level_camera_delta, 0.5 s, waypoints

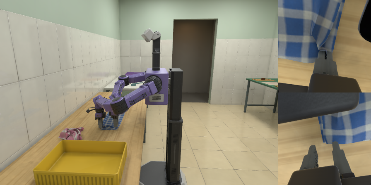R -182 573 1284, 1 100 0, 7 0 100, 31. L -308 594 1302, 0 100 0, -7 0 -100, 2. Base. Camera 616, 0 24 97, 100 1 0

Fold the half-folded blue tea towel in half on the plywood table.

R491512503505500501500 L500500500500500500498
